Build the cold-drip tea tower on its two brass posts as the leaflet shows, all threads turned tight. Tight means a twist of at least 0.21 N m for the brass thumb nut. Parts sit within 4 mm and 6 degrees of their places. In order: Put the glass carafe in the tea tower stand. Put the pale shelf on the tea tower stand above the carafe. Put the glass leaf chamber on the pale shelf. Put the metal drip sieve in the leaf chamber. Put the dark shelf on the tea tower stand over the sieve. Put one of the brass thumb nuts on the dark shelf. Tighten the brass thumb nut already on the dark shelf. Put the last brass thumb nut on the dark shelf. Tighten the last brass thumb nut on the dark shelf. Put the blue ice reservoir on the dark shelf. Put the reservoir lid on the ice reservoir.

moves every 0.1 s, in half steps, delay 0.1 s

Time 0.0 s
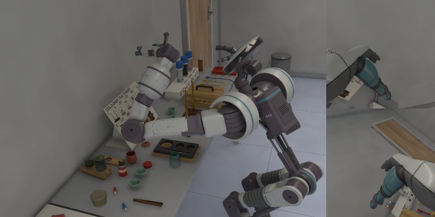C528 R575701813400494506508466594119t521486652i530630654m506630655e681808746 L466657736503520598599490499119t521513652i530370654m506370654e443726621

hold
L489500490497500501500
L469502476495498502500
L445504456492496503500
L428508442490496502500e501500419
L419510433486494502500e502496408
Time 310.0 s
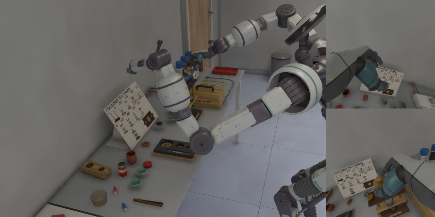C528 R520707769442568454438500578032t522522653i522594655m509556579e677643797 L456668681505562578600499494068t522486654i534397655m509398655e525735604

R500520500
R502516501
hold
hold
hold
Rt501511499i501489499m500500499
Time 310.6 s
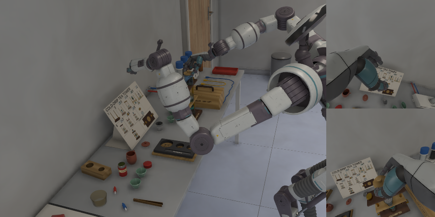C528 R520710769442567454438500578032t522522653i522594655m509556579e677646799 L456668681505562578600499494068t522486654i534397655m509398655e525735604

Rt500504500i500496500m500500499
Rt500499500i500501500m500500501
Rm500500501
Ri500501500
Rt500499500i500501500
Rt500497500i500503500
Rt499493500i500507500m500499504
Ri500506500m500500507
Rt499496500m500500507
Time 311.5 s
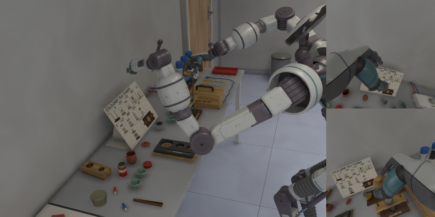C528 R520710769442567454438500578041t522516653i522600655m509555582e676646799 L456668681505562578600499494068t522486654i534397655m509398655e525735604

Ri500501500m500500507
Rm500499506
R500496500m500499505
R505476504t500501500
R513456510
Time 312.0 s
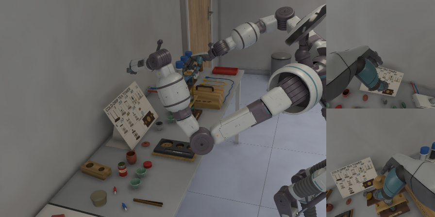C528 R520710769442567454438500578045t521513653i522603655m509554592e677645798 L456668681505562578600499494068t522486654i534397655m509398655e525735604

R529442523m500500501e537450491
R547442536e553442490
R561446549e574466502
R571456556e586498514
R573464557e592522521
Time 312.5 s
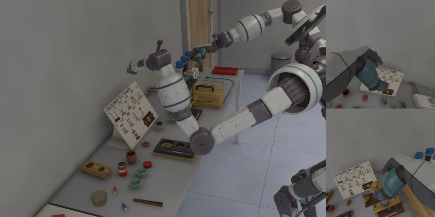C528 R531696777442567455438500579044t521514653i522603655m509554593e692637799 L456668681505562578600499494068t522486654i534397655m509398655e525735604

R568464557e584526518
R553472543
R535480528
R516488512
hold
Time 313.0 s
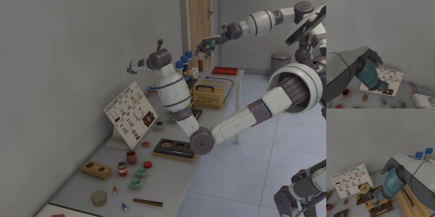C528 R545689788442567454438500579044t521514653i522603655m509554593e707640801 L457668681505562578600500494068t522486654i534397655m509398655e525735604

hold
hold
hold
hold
hold
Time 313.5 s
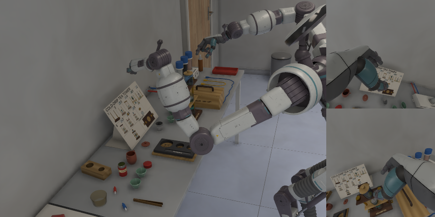C528 R545689789442568454438500578044t521514653i522603655m509554593e707640801 L456668681505562578600499494068t522486654i534397655m509398655e525735604

hold
hold
hold
hold
hold
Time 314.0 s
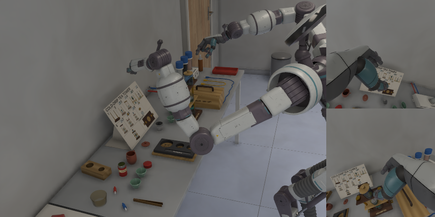C528 R545689789442568454438500578044t521514653i522603655m509554593e707640801 L456668681505562578600499494068t522486654i534397655m509398655e525735604

hold
hold
hold
hold
hold
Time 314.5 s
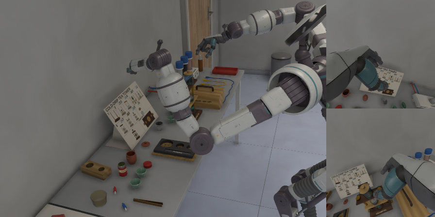C528 R545689789442568454438500578044t521514653i522603655m509554593e707640801 L456668681505562578600499494068t522486654i534397655m509398655e525735604

done
